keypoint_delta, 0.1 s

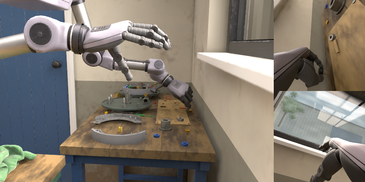R 21 36 571, 72 67 18, 69 -68 -25, 96, tips 15 -12 123, 26 105 124, 5 106 125, -16 106 122, -40 102 103. L 252 298 1199, 57 78 26, -47 6 88, 8, tips 10 -29 123, 22 -60 125, 5 -44 69, -11 -40 61, -27 -38 56. Base. Camera 346, 0 19 98, 100 0 0

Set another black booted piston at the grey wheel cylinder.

R500500500i500500500 L485464524486510492472518503t510468487i497531484m500500497r500499497l500500498
